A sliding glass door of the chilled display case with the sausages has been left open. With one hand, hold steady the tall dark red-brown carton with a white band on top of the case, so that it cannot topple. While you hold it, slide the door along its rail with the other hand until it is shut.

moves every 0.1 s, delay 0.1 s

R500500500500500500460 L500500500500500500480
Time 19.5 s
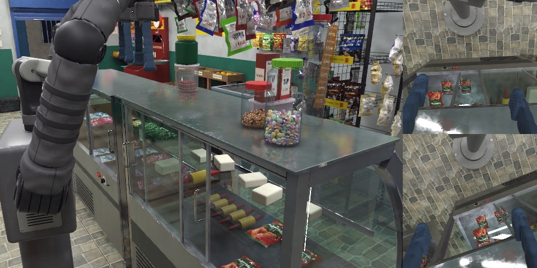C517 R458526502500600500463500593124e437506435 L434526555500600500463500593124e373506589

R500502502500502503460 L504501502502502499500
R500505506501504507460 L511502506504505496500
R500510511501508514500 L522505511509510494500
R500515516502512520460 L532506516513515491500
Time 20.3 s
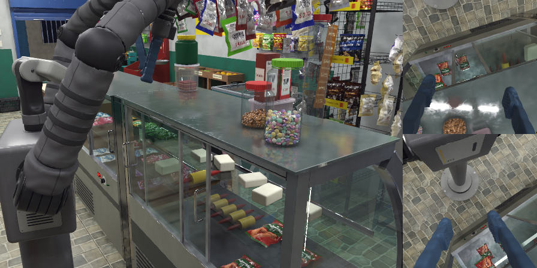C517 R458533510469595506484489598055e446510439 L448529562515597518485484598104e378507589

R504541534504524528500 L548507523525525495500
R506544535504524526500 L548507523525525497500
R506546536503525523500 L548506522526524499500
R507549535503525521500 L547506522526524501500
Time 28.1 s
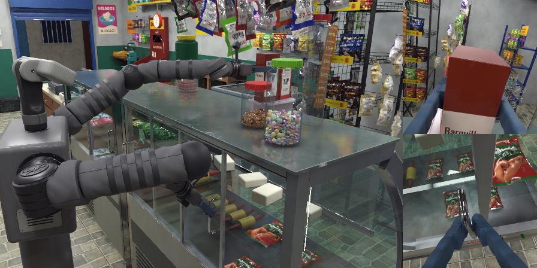C517 R509669549557574536554500416009e492578459 L570540628587504548548500412058e430546597

R536500446e502496444
R536500446e499498443
R536500446e496499444
R536500446e494499446
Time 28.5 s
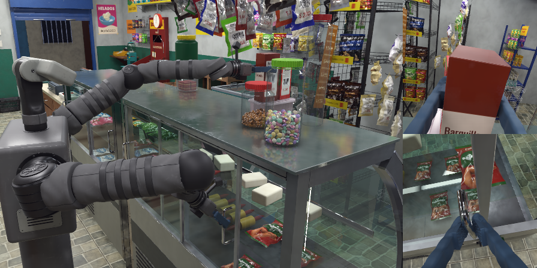C517 R522669531556574536554501416009e494577439 L570540628587504548548500412058e430546597

R536500446e491502447
R536500446e489510444
R536500446e486513445
R536500446e484517446
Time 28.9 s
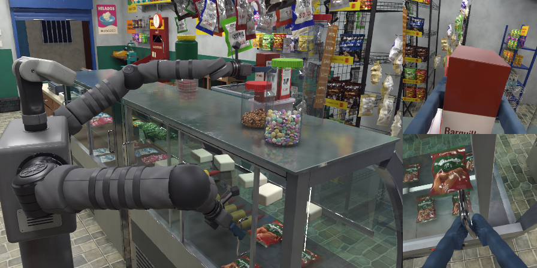C517 R532669515556574536554501416009e491578420 L570540628587504548548500412058e430546597

R534500449e483513454
R530500453
R525500461
R519500470e489508478
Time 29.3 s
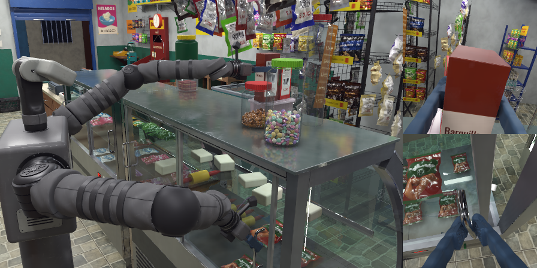C517 R545669497556574536554501416009e486583403 L570540628587504548548500412058e430546597

R514500478e492509483
R509500484
R506500489
R504500492
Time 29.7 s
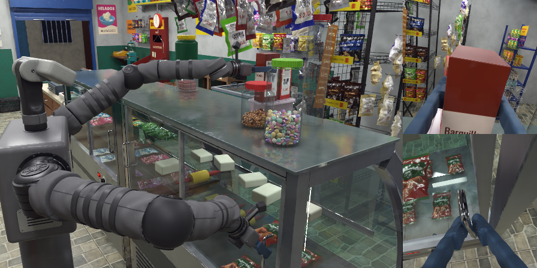C517 R550669490556574536553501416009e482585397 L570540628587504548548500412058e430546597

R503500493
R503500494
R503500494
hold
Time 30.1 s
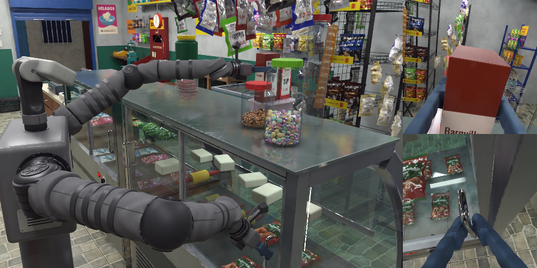C517 R550669489556574536553501415009e482585396 L570540628587504548548500412058e430546597

R502500495
R502500495
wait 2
R501500496499501500525 L500500500500500500540
R501500497 L500500500500500500540
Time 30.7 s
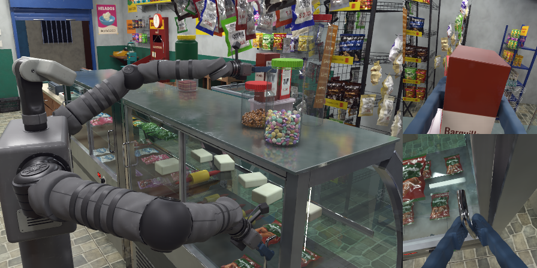C517 R551669488556574536553501415009e482585396 L570540628587504548548500412058e430546597

L500500500500500500540
R500500498 L500500500500500500539
hold
R498499502 L499500499500499500500
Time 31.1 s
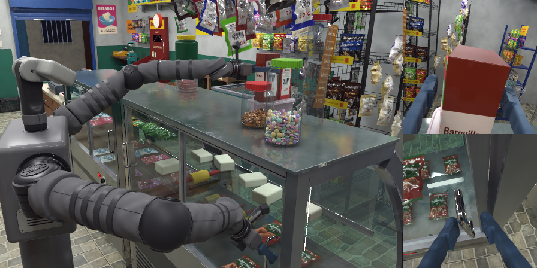C517 R551669487557575535553500415034e482585396 L570540627587504548548500412098e430546597

R494493498 L491500494500497500500
R489486494 L481499487500495500500
R481476489 L468497479499492500500
R475469486 L458496471499490500500e475463491
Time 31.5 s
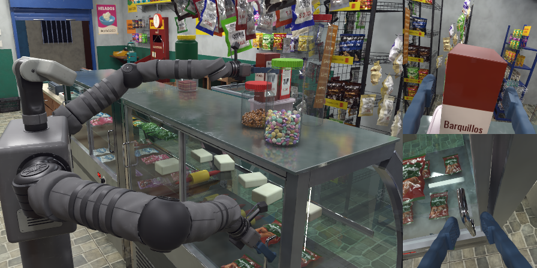C517 R549667487557574535553500415034e481584394 L568540626586504551551500414104e428543597

R473465483 L454495464499490500500e473460485
R473465483 L453494461498491499500e473462483
R477471486500500500500 L461495468e478471486
R483478490 L471497476498496500500
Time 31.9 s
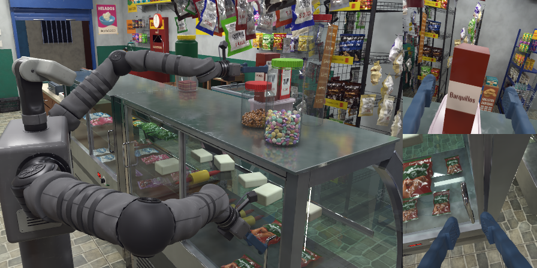C517 R540655481557574535553500415034e473580385 L552538614580504560560498420104e419530594

R491488494 L484498487
L493500494
R499499500
hold
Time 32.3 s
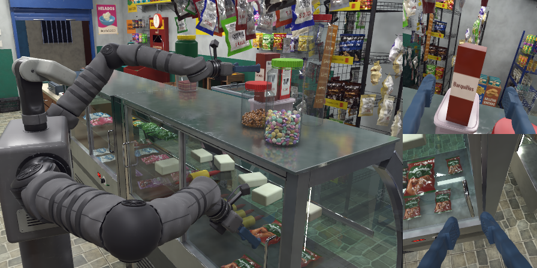C517 R536649478557574535553500415034e469579380 L545537608578505562562497422104e414525592

hold
hold
hold
hold
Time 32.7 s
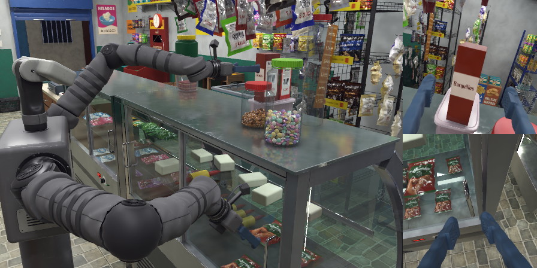C517 R536649479557574535553500415034e469579380 L545537608578505562562497422104e414525592

hold
hold
hold
hold
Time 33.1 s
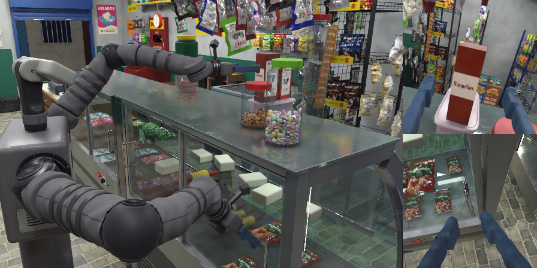C517 R536649479557574535553500415034e469579380 L545537608578505562562497422104e414525592

done
